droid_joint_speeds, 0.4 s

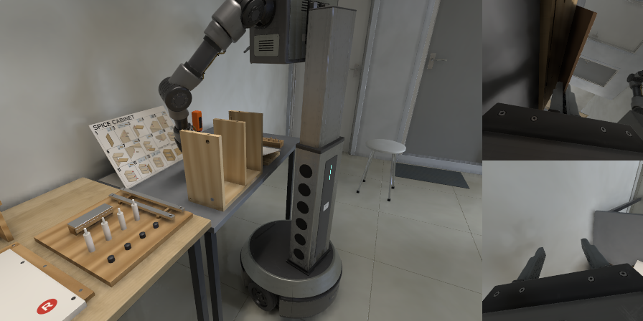R joints 97 68 -103 113 -29 -16 11, 625 -349 1222, 74 34 -57, -52 -24 -82, 70. L joints 32 38 -107 63 8 55 -56, 313 166 806, -7 -97 -22, 6 -22 97, 3. Torso joints 918. Base. Camera -612 975 1279, 65 -64 -40, -71 -70 -3

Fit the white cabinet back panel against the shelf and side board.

[0.00, 0.00, 0.00, 0.00, 0.00, 0.00, 0.00, 0.37, 0.22, 0.30, -0.08, 0.65, -0.09, -0.32, -0.01, 1.00, 0.000, 0.000, 0.000, 0.000]
